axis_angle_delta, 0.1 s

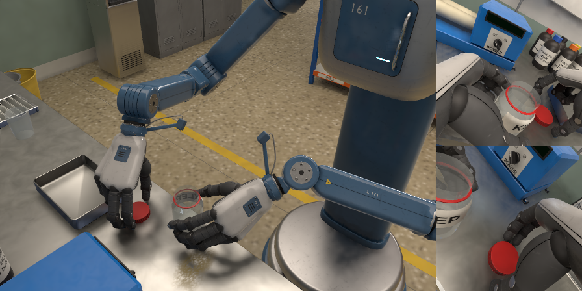R 730 -279 871, 0 0 -100, 90 43 0, 80, tips 21 14 177, 33 115 178, 9 115 178, -14 57 94, -30 56 85. L 664 -147 911, 27 -83 -48, -95 -31 0, 97, tips 21 -8 177, 30 -128 178, 6 -125 178, -18 -126 172, -37 -119 157. Camera 1080 351 1589, -58 -55 -60, -69 73 -1

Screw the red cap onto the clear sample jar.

right position: -0.1 0.0 -0.2; rotation: 0.51 -0.86 -0.08 0.6; gripper: 7.1; thumb: 0.1 0.5 0.0; index: 0.0 -0.5 0.0; middle: 0.0 -0.5 0.0; ring: 0.0 0.1 0.0; little: 0.1 0.0 0.0
left position: 0.1 -0.1 0.0; gripper: 9.0; thumb: 0.0 -0.4 0.0; index: 0.0 0.3 0.0; middle: 0.0 0.5 0.0; ring: 0.0 0.5 0.0; little: -0.1 -0.4 -0.2
